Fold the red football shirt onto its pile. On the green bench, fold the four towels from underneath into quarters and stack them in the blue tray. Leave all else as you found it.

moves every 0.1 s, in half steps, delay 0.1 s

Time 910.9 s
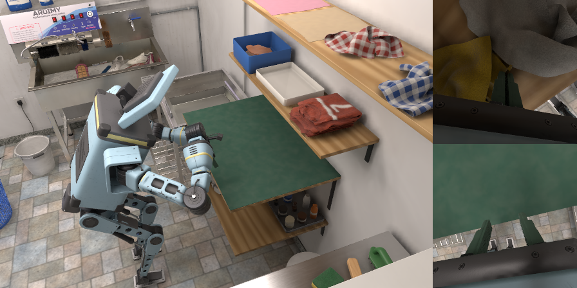C539 R482781558533594510529500404049e467760482 L477884663522597496443509419003e389821677

L500500500502500500500e494520462
Le494520462
Le495514470
hold
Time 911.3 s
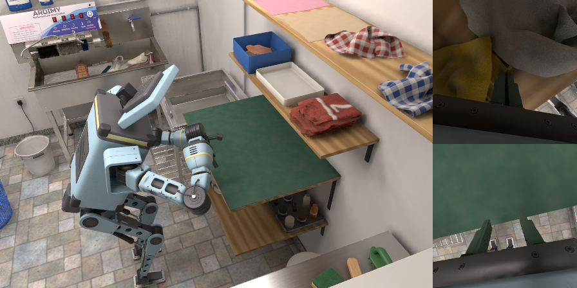C539 R482782558533594510529500404049e467760482 L477884663522597496442509419003e388825670

L500500502
hold
hold
hold
L495498495502496500500
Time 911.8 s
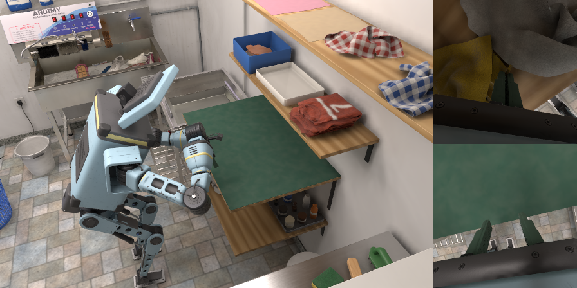C539 R482782558533594510529500404049e467760482 L477884663522597496442510419003e388826668

L490496490502494500500
L482496484504490499500
L477494479506488499500
L474494477508488498500
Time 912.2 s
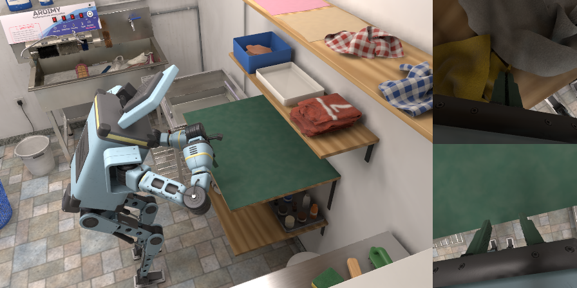C539 R483782558533594510529500404049e467760482 L475883661523597499446511417003e385827668

L475492479508488498500
L473492479506486499500
L473492479503486497500
L473492481501488494500
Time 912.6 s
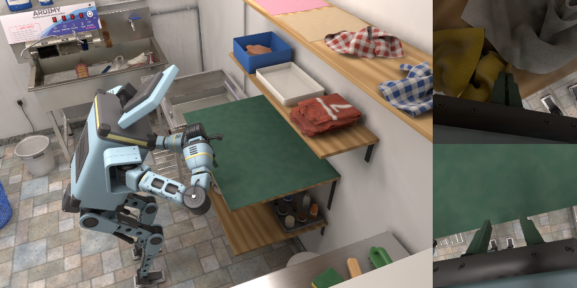C539 R483782558533594510529500404049e467760482 L469882657524597506454516413003e380830665

L474490483500488492500
L472488484498488492500
L472488484498488492500
L472490484498488492500
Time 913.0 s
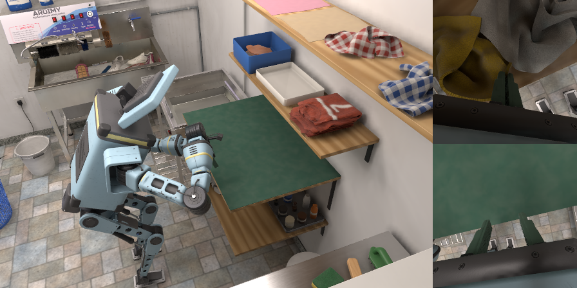C539 R482782558533594510529500404049e467760482 L463879653528596508463518409003e372833662

L472490486499488494500
L477490489499492494500
L484492491501494496500
L491498496
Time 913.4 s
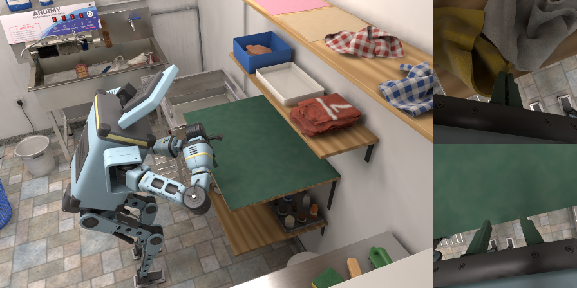C539 R482781558533594510529500404049e467760482 L457877649532594509471519406003e365834660

L498500498500498500500
hold
hold
hold
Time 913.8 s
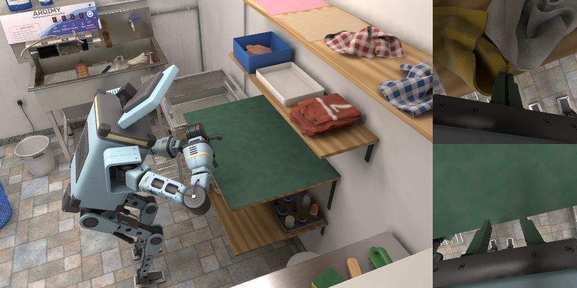C539 R483782558533594510529500404049e467760482 L456877649533594510473520406003e363835660

hold
L498500500
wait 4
L493498495
L484496493500500502500
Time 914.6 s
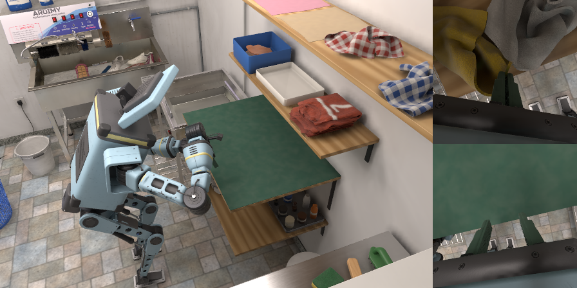C539 R483782558533594510529500404049e467760482 L456877649533594510472520406003e363835660

L475494491498502502500
L469490489499502504500
L464490488
L466490485501502504500
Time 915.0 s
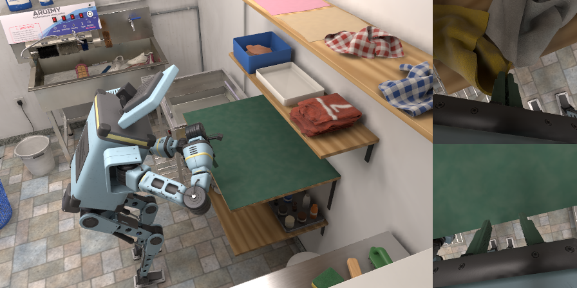C539 R483782558533594510529500404049e467760482 L451875647531595509471519406003e360835660

L466492485499502504500
L466490487499502504500
L466488487499502504500
L468488487499504504500
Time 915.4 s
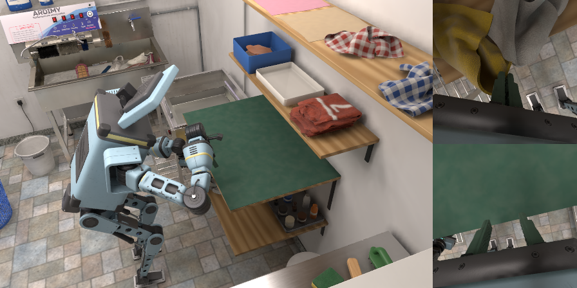C539 R483782558533594510529500404049e467760482 L443873644529595508469518407003e355835660

L469484489499504506500
L471480490500504508500
L473476490498504511500
L475476489498506511500
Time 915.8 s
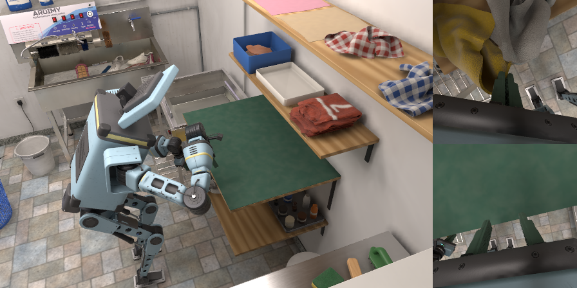C539 R482781558533594510529500404049e467760482 L437870642525597507465516408003e352835660

L475474489498506509500
L475474489498506509500
L480478492498504509500
L487484495499502506500
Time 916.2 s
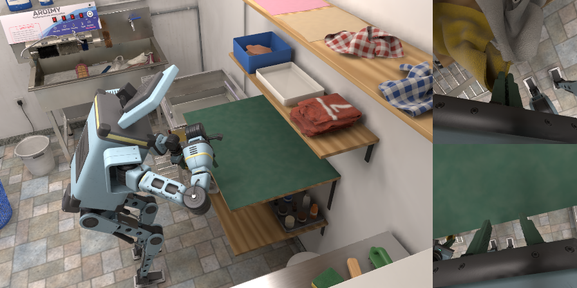C539 R482782558533594510529500404049e467760482 L431864639518598505460512409003e352835660

L493492497
L498498498498502502500
hold
hold
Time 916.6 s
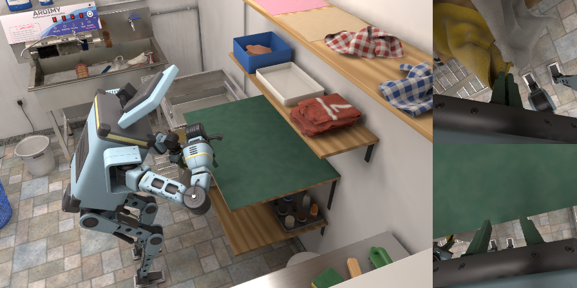C539 R482781558533594510529500404049e467760482 L429862639515599505459511409003e353835660

hold
hold
hold
hold
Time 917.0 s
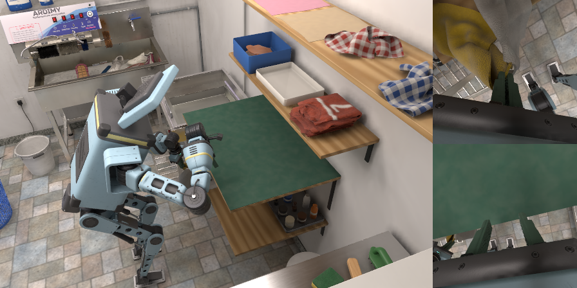C539 R482781558533594510529500404049e467760482 L429862639515599504459510409003e353835660

hold
R500496500 L500496500
R500484500e499498504 L502484500e500486502
R500470500e499490506 L504472499500500498500e502472502
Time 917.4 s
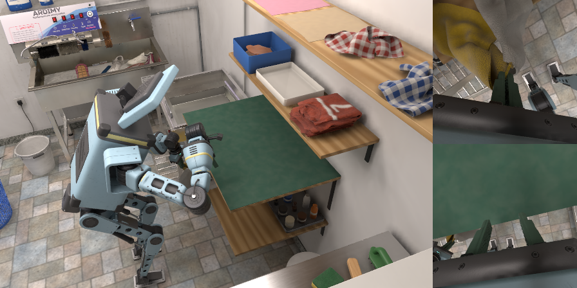C539 R482781558533594510529500404049e467760482 L429862639515599504459510409003e353835660

R500460500e497476505 L502462502e501462504
R498454500500500500500e497468507 L500452502e503460503
R500444500502500498500e497462507 L502444500e507456505
R500448500e495460505 L502448500500500500500e507456503
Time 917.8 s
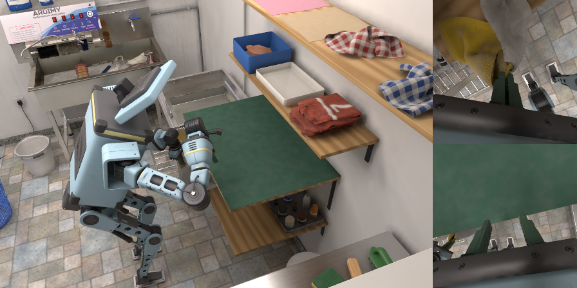C539 R482772558533594510529500404049e467755483 L430853639516599504459511409003e354828661

R500452500e494458501 L502454500e503456503
R500456500e494458501 L500456500e500456502
R500458500e492458500 L500458500e498454502
R500458500e489458498 L502458500e497452503
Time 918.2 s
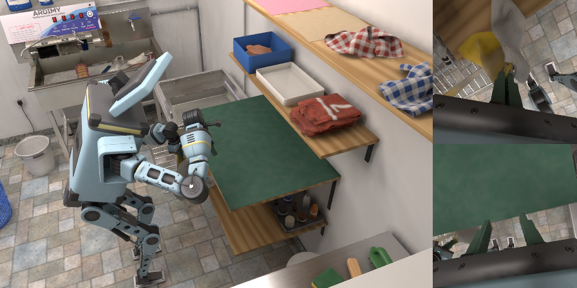C539 R482761558534593511529500404049e465746484 L430842639516599505459511409003e355818661

R500454500500500498500e490454500 L502454500500502498500e499450504
R498456500e487456499 L502456500e497452503
R498460500e485456497 L500460500500500500500e497452503
R500458500e483454498 L500456500e498450502
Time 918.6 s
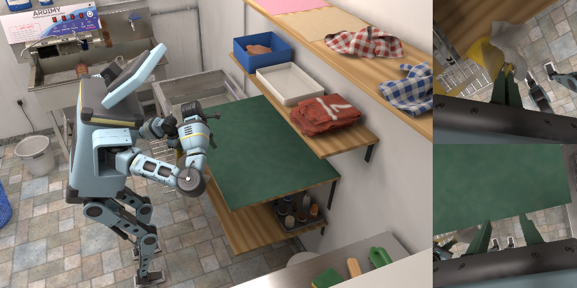C539 R482752558535593510529500404049e463736484 L431833639517598505459512410003e355808662

R500456500e481454496 L500456500500500500500e497448503
R500460500e479454497 L500460500e494448501
R500464500e476456495 L498462500e492448502
R500468500e474458496 L496466499e492448502
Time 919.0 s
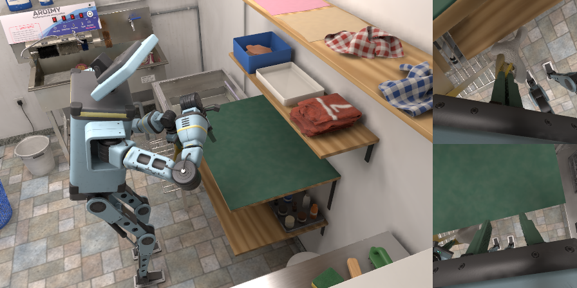C539 R482742558535593510529500404049e459726484 L431823639517598505459512410003e354796662

R500478500500500502500e470462496 L493476497498500502500e490450500
R502494500e477480499 L493490497e492466500
R502506502498500502500 L493504497499500504500e494486501
R500512502
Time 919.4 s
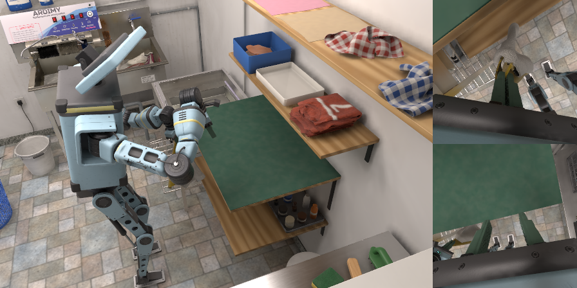C539 R482737557534593511529500404049e454718483 L430818639517598505459511409003e352786663

hold
R500492498
hold
hold
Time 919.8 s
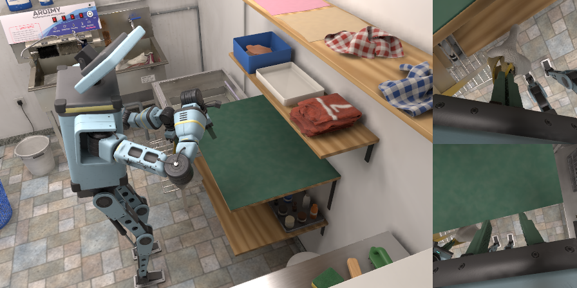C539 R483739558533594510529500404049e454719483 L429819639515599505459510409003e352786663

hold
hold
hold
hold
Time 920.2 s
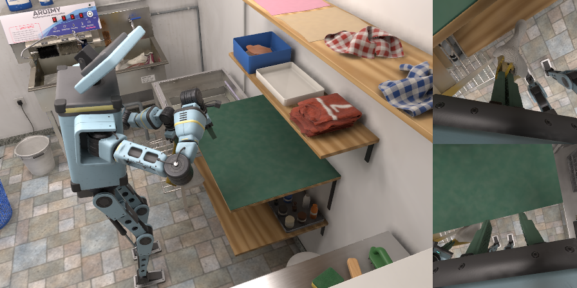C539 R483739558533594510529500404049e454719483 L429819639515599505459510409003e352786663

L500498500
hold
hold
hold
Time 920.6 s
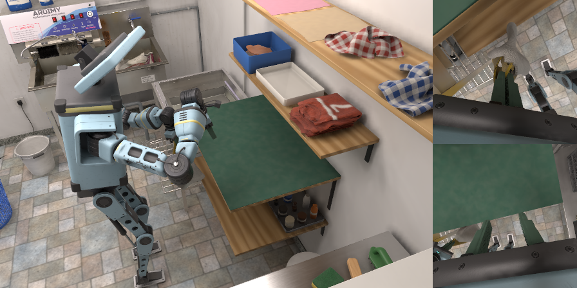C539 R482739558533594510529500404049e454719483 L429819639515599505459511409003e352786663

hold
hold
hold
hold
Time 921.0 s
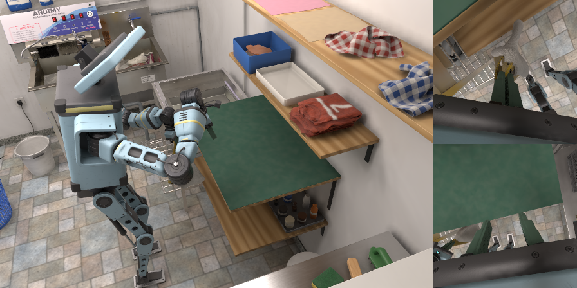C539 R482739558533594510529500404049e454719483 L429819639515599505459511409003e352786663

hold
hold
hold
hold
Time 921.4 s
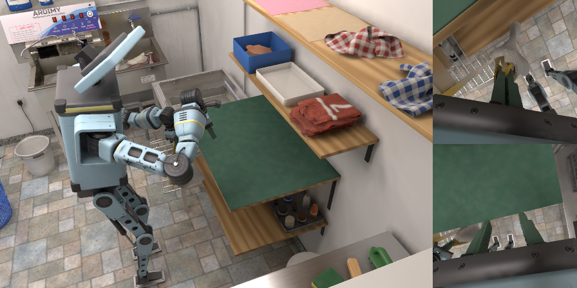C539 R482739558533594510529500404049e454719483 L429819639515599505459511409003e352786663

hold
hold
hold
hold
